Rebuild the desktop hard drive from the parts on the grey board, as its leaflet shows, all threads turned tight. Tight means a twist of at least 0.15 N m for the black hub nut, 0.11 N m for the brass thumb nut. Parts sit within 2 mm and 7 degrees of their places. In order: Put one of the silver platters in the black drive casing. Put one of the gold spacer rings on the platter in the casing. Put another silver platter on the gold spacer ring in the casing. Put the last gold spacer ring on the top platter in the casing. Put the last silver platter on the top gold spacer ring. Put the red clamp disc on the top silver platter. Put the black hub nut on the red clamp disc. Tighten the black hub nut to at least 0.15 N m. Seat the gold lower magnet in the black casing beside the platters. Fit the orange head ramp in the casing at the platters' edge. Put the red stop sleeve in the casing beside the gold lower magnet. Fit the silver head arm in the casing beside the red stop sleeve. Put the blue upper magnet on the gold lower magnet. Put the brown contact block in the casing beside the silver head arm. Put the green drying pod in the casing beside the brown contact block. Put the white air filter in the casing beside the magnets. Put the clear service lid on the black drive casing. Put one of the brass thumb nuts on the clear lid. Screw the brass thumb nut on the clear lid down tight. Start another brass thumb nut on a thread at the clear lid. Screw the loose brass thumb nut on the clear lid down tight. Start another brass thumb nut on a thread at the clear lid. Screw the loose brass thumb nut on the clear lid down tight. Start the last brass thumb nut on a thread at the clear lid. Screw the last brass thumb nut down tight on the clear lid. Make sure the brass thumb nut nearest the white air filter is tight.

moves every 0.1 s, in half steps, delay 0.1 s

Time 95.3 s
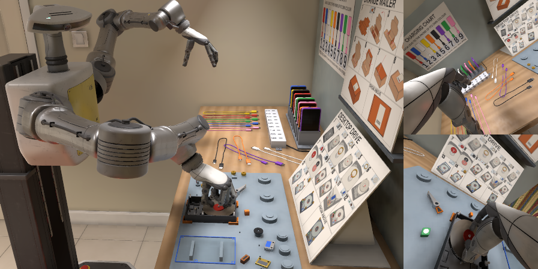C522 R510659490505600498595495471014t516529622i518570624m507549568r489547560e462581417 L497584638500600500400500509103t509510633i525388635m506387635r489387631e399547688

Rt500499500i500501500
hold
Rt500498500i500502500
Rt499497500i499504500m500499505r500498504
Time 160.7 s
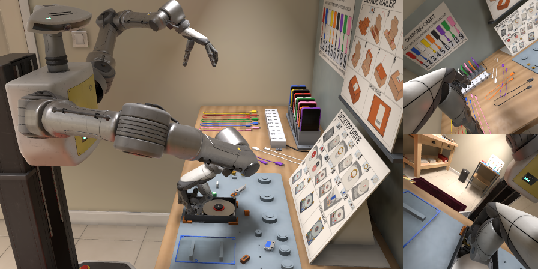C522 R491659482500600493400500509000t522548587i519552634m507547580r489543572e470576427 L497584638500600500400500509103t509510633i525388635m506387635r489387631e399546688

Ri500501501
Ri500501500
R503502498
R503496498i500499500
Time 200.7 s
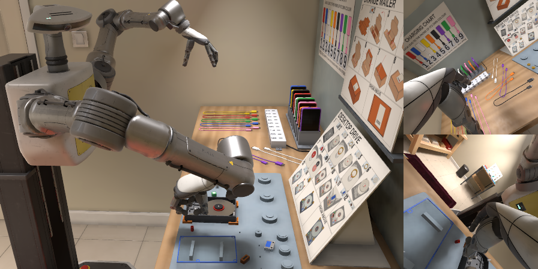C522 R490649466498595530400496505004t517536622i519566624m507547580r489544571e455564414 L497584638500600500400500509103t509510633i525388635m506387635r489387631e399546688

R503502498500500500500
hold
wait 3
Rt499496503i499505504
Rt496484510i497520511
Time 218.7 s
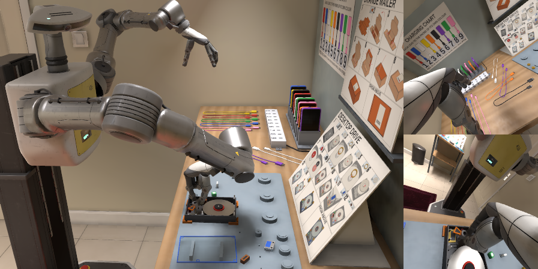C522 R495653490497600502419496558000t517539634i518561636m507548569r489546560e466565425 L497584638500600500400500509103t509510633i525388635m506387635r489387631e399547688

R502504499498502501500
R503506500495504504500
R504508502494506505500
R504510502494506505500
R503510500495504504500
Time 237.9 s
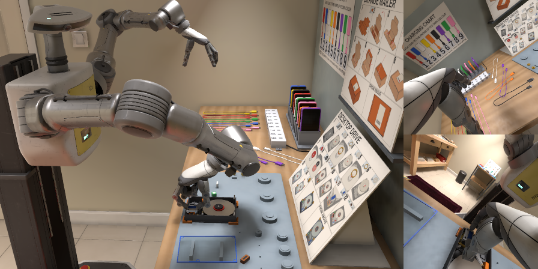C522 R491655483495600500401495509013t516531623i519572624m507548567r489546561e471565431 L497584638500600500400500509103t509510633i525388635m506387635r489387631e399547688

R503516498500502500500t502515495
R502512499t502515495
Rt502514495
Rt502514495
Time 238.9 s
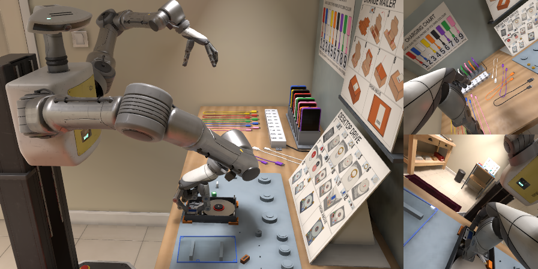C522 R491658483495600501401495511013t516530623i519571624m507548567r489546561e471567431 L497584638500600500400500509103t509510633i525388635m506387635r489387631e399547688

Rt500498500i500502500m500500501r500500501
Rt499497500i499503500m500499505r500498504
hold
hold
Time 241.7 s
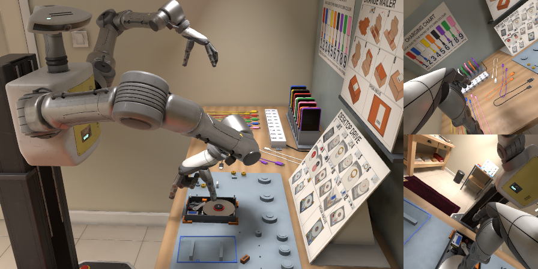C522 R491648485495600501401495511072t509492633i517612634m507547580r489544571e470561431 L497584638500600500400500509103t509510633i525388635m506387635r489387631e399547688

R507502492500502500500t501504501i500494501
R510502487500506500500t501508501i499490501
R519502476500514500500t502511501i500488501
R526502465500520500500t502511500i500489500
R532502456500524500500t502511500i500490500
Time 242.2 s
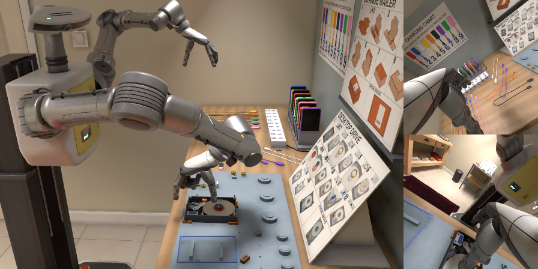C522 R492648484495600501401495514063t510496634i516604635m507547580r489544571e469561430 L497584639500600500400500509103t509510633i525388635m506387635r489387631e399547688

R535502454500526500500t502510500i500490500
R537504452500526500500t502511500i500489500
R537504452500526500500t502511500i500489500
R537504452499526498500t502511500i500489500
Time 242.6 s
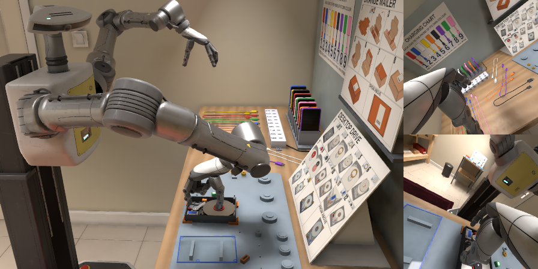C522 R499648476495600502405495531043t512509634i516591635m507547580r489544571e466563426 L497584638500600500400500509103t509510633i525388635m506387635r489387631e399547688

R537504452499526498500t502509500i500489500
R535502454500526497500t501507500i500489500
R537502452500526497500t501507500i500489500
R537504452500526500500t501508500i500495500
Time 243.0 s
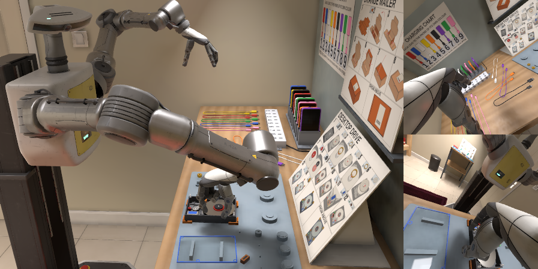C522 R507648465496600502414495550022t514523634i516575635m507547580r489544571e464566422 L497584638500600500400500509103t509510633i525388635m506387635r489387631e399547688

R537504452500526500500t501509500i500496500
R537504452499526498500t500505499i501492498m500500499
R537504452499526498500t500498500i500499500m500500501e498500497
R535504454499526498500t500500501i499500500
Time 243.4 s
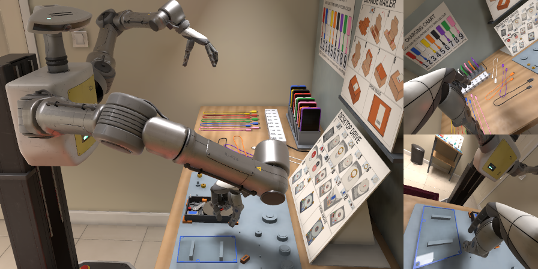C522 R514648456496600503425495565009t515532634i517568635m507547580r489544571e463569420 L497584638500600500400500509103t509510633i525388635m506387635r489387631e399547688

R535508454499526498500t500502500i500499500m500500501
R534516455499526498500t501516496i502485495m500500497r500500498
R533522458500524500500t500502500i500501500m500500499r500500501
R533528460500522500500r500500501
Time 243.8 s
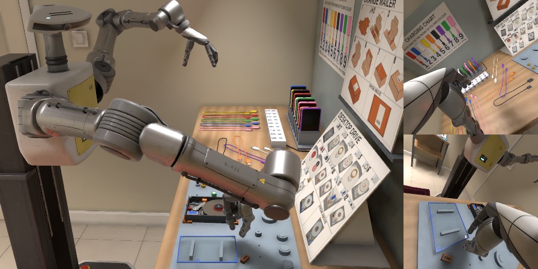C522 R520648448497600503436496577008t516532634i517566635m507547581r489544571e463573420 L496584638500600500400500509103t509510633i525388635m506387635r489387631e399546688

R528530464499520498500t499494502
R521526472497514500500m500500501
R514518482499508498500
R508512491499504498500
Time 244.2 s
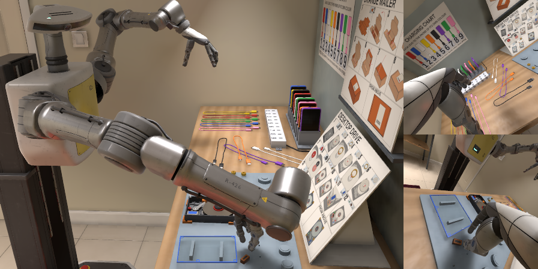C522 R525653440498600504449496586007t516534634i517567635m507547580r489544572e465579420 L497584638500600500400500509103t509510633i525388635m506387635r489387631e399546688

hold
hold
hold
hold
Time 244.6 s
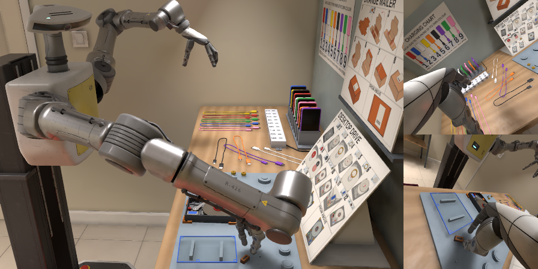C522 R526654439499600503451497587007t516534634i517568635m507547580r489544572e465580420 L497584638500600500400500509103t509510633i525388635m506387635r489387631e399546688

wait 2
R501508494
R500512493501498502500
R496520491501496502500
R494524489
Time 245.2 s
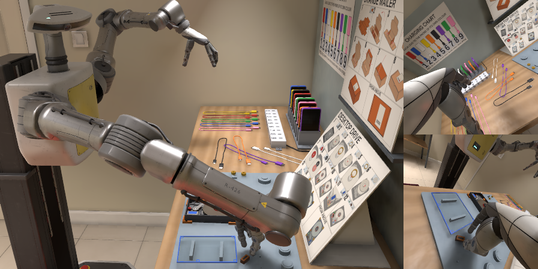C522 R526655439498600503450496587007t516534634i517568635m507547580r489544572e465581420 L496584638500600500400500509103t509510633i525388635m506387635r489387631e399546688

R494528489500498500500
R498526491500498500500
R501522494
R502516496
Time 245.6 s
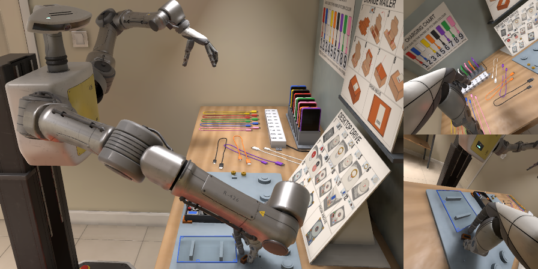C522 R524660437498600503449496586007t516534634i517568635m507547580r489544572e465583420 L496584638500600500400500509103t509510633i525388635m506387635r489387631e399546688

hold
R503506498
R503506498
hold
Rt500502500
Rt501505500i500497500
hold
Rt501505500i500496500
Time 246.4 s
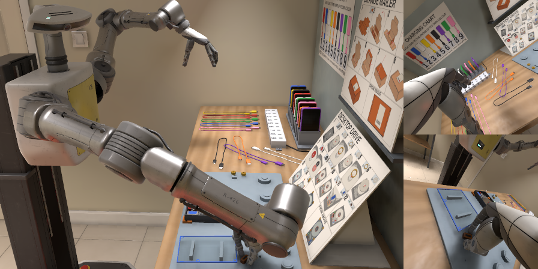C522 R524661437498600503449497586007t516534634i517568635m507547580r489544572e465584420 L496584638500600500400500509103t509510633i525388635m506387635r489387631e399546688

Rt501506500i500496501
Rt501506500
Rt501507499i500495500
Rt501509499i500498499
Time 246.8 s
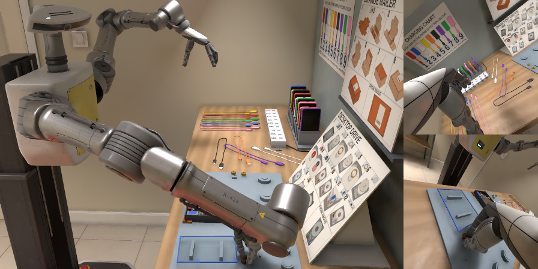C522 R525661437498600503449497586003t516536635i517564636m507547580r489544572e465584420 L497584638500600500400500509103t509510633i525388635m506387635r489387631e399546688

Rt501508498i501493498r500500499
Rt502512496i502489496m500500497r500500497
Rt502516494i503486495
R502504499t502516495m500500496r500500497
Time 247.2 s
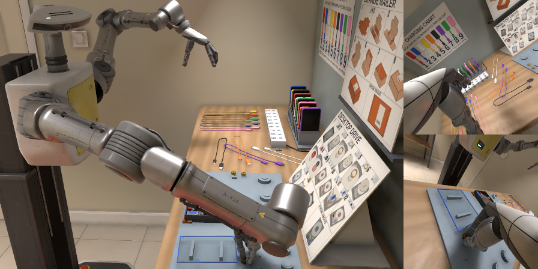C522 R525661437498600503449497586001t516537636i517562636m507547580r489544571e465584420 L497584638500600500400500509103t509510633i525388635m506387635r489387631e399546688

R502496499t502515495i502488496m500500497r500500497
R500478503500498500500t501515496m500500497r500500497
R496460508500494500500t502514496m500500497r500500497
R486446525500488500500
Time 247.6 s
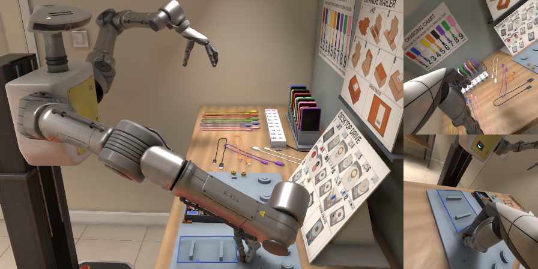C522 R524659437498600503448497586000t516538635i518562636m507547575r489544567e464582420 L497584638500600500400500509103t509510633i525388635m506387635r489387631e399546688

R475446546501480502500t502513495m500500497r500501497
R461460572501468502500e492436503
R450478590501458502500t502513496i502486495m500500497r500501497e498442511
R443494600501454502500e506454518
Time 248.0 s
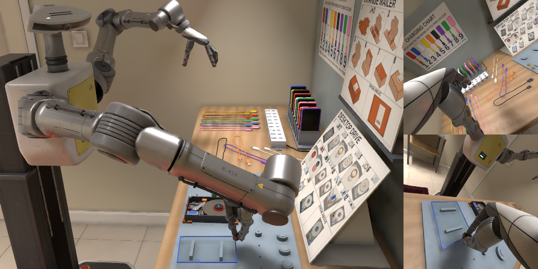C522 R519648447498600502437497577000t517539634i518562636m507547572r489544563e462572418 L496584638500600500400500509103t509510633i525388635m506387635r489387631e399546688

R439500606501452502500t502513496m500500497r500501498e514464525
R438504607501452502500e518468531
R439502608501452502500
R439504608502452503500t502513496m500501499r500501499
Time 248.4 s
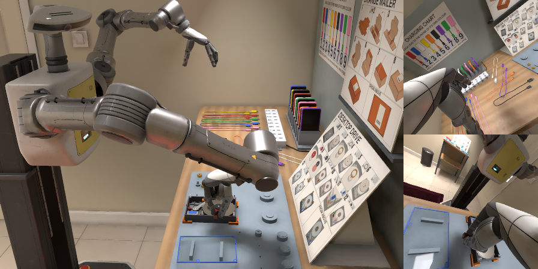C522 R508647465498600501417498556000t517539635i518562636m507547569r489545561e464564423 L497584639500600500400500509103t509510633i525388635m506387635r489387631e399546688

R439508606502452503500
R447520592501458502500
R456530575501466502500
R473532548501480502500
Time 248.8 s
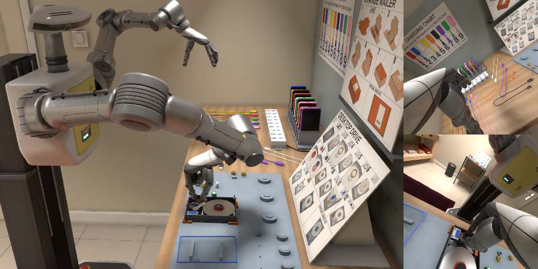C522 R495648487497600500403497526000t517539635i518562636m507548568r489546560e471562432 L497584639500600500400500509103t509510633i525388635m506387635r489387631e399546688

R487530522501490502500
R496520505
hold
R502502499
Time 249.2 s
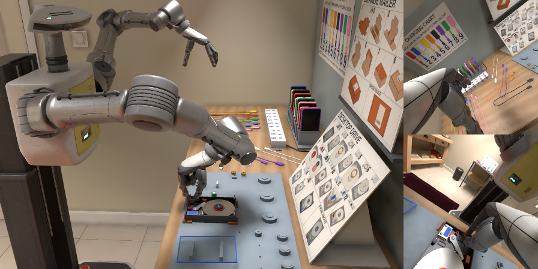C522 R490654496497600500401497513000t517539635i518562636m507548568r489546560e474565437 L497584638500600500400500509103t509510633i525388635m506387635r489387631e399546688

hold
hold
hold
hold
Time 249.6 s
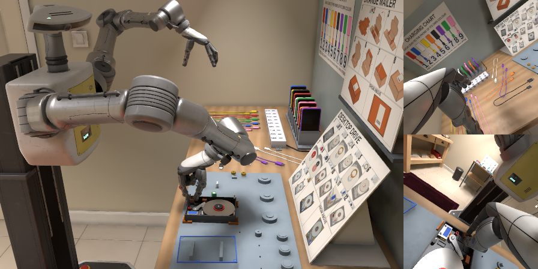C522 R490654496497600500401497513000t517539635i518562636m507548568r489546560e474565437 L496584639500600500400500509103t509510633i525388635m506387635r489387631e399546688

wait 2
R500506500501502502500
R498508501501506502500
R500510500500506500500
R500510497
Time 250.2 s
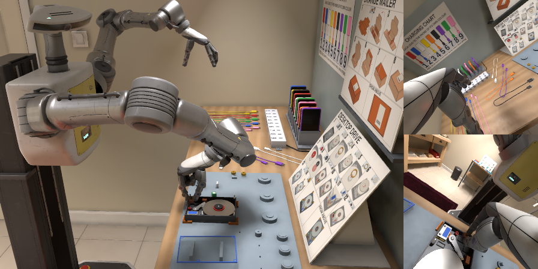C522 R490654497496600501401496515000t517539635i518562636m507548568r489546560e474565437 L497584638500600500400500509103t509510633i525388635m506387635r489387631e399546688

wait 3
R502502499
hold
hold
Rt501507498i500493498
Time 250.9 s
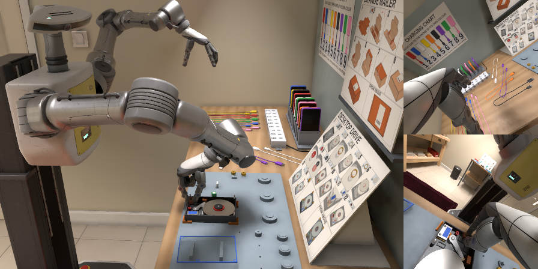C522 R489655497496600500401496516000t517539635i518562636m507548568r489546560e474566436 L497584638500600500400500509103t509510633i525388635m506387635r489387631e399546688

Rt500499500i500499500
Ri500501500
hold
Rt500500499i500501500
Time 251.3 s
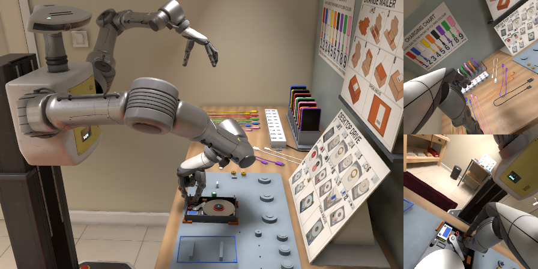C522 R489655497496600500401496516002t516537635i517563636m507548568r489546560e474566436 L497584638500600500400500509103t509510633i525388635m506387635r489387631e399546688

Rt500499500i500501500
Rt499495500i499505500m500500501r500500501
Rt499495500i499505499m500501504r500498505
Rt499497500i499504499m500500505r500497507
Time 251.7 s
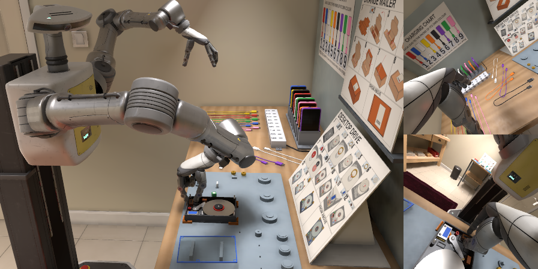C522 R489655497496600500401496516005t516536635i517565636m507548568r489546560e474566436 L497584638500600500400500509103t509510633i525388635m506387635r489387631e399546688

Rm499499508r500497507
Rt500501500i500499500r500499506
Ri500499500m500500504r500500504
R502498499m500500502r500500503
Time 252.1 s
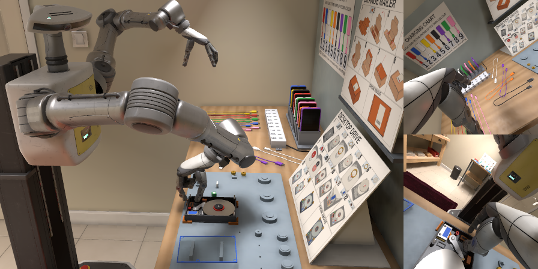C522 R489655497496600500401496516009t516533635i517569636m507547577r489543569e474566436 L497584638500600500400500509103t509510633i525388635m506387635r489387631e399546688

R503486500m500500502e501478512
R504474505m500500502r500500501
R504466512m500500502
R502472513
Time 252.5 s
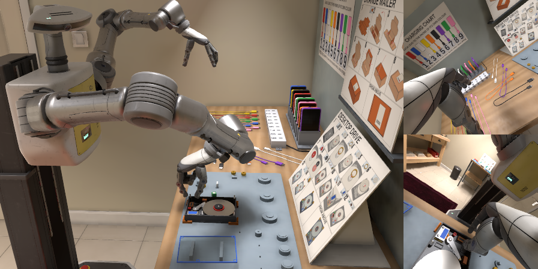C522 R490652497496600500401496516008t516533635i517568635m507547579r489543571e474563437 L497584638500600500400500509103t509510633i525388635m506387635r489387631e399546688

R503486508
hold
hold
hold
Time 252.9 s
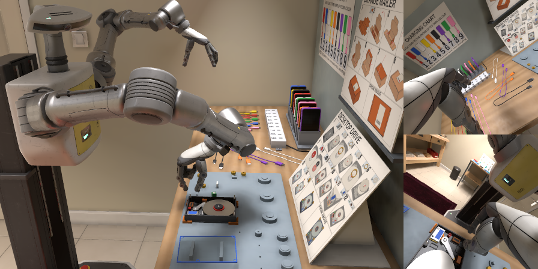C522 R490648499496600500401496516008t516533635i517568635m507547580r489543571e474561438 L497584638500600500400500509103t509510633i525388635m506387635r489387631e399547688

hold
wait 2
R517502512500492500500t500497500i500503500
R536502531500480500500
R563510560500462500500
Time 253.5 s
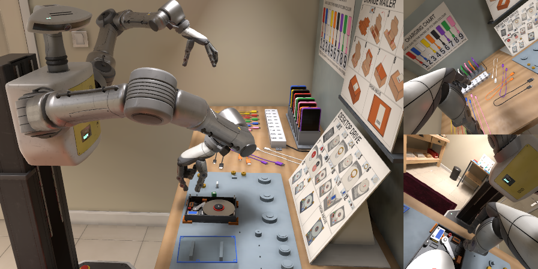C522 R491648500496600500401496514009t516533635i517568635m507547580r489543571e475561439 L496584638500600500400500509103t509510633i525388635m506387635r489387631e399547688

R580522580500450500500i499501500
R572530573500454500500
R549532548500468500500
R523522520500484497500
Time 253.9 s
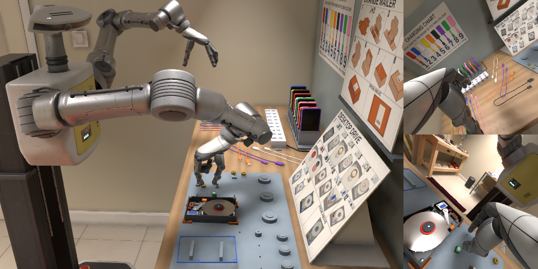C522 R503650512495600500401495488012t515530635i517571635m507548580r489543571e485568461 L497584639500600500400500509103t509510633i525388635m506387635r489387631e399547688

R508510504
hold
hold
hold
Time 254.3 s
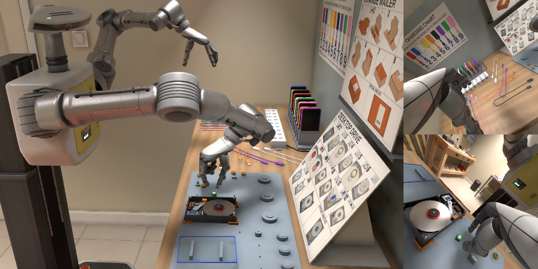C522 R507654517496600499403496478013t515530635i516571635m507548580r489543571e486570466 L496584638500600500400500509103t509510633i525388635m506387635r489387631e399546688

hold
hold
hold
hold
R502506493
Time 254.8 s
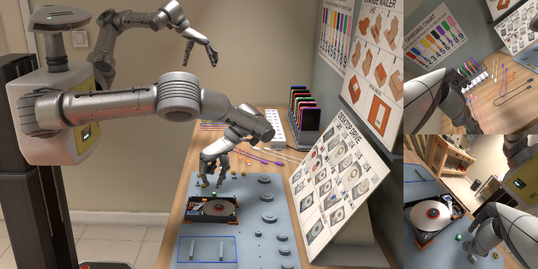C522 R507654517496600499403496478013t515530635i516571635m507548580r489543571e486570466 L496584638500600500400500509103t509510633i525388635m506387635r489387631e399547688

R503512490
R504518485501498502500
R502522483
R504526485
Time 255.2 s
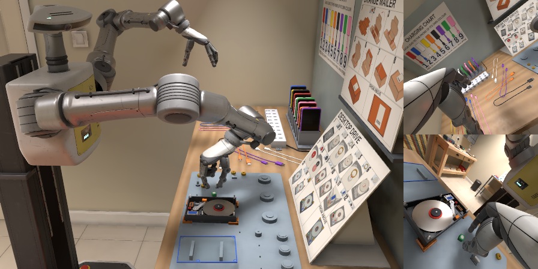C522 R507656515496600500403496477013t515530635i516571635m507548580r489543571e486571466 L497584639500600500400500509103t509510633i525388635m506387635r489387631e399547688

R502528489
R502522493
R503516498
hold
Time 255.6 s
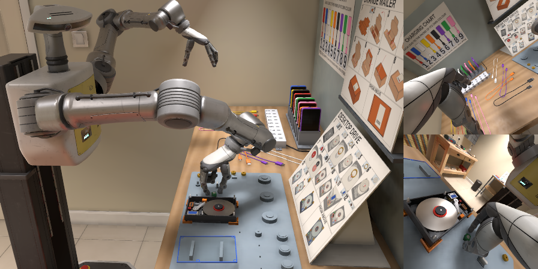C522 R507660513496600500403496477013t515530635i516571635m507548580r489543571e487574465 L497584638500600500400500509103t509510633i525388635m506387635r489387631e399547688

hold
hold
Rt501505500i500497500
Rt501506500i500495500
Rt501506500
